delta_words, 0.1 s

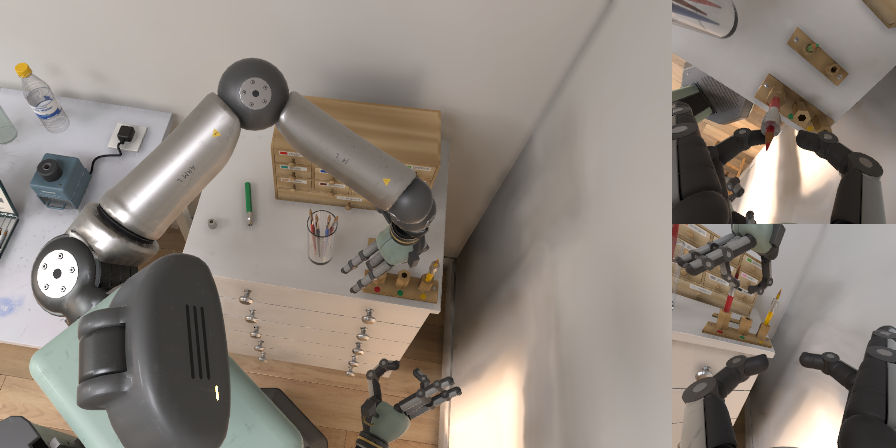R 195 1037 247, 45 -8 89, 75 -50 -43, 32, tips 0 -25 129, 23 99 132, 0 24 131, -23 101 131. L 173 1010 450, 0 100 0, 92 0 39, 23, tips 0 22 129, 23 -100 132, 0 -19 130, -23 -100 131. Base. Camera 1125, 5 88 47, 100 -5 0

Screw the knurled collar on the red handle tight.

R away 1 open 1t500500500i500505495m500501500r500503497 L left 5 down 1 away 8 tipaway 0 open 1t500500500i500497497m500500500r500497498 B500500500
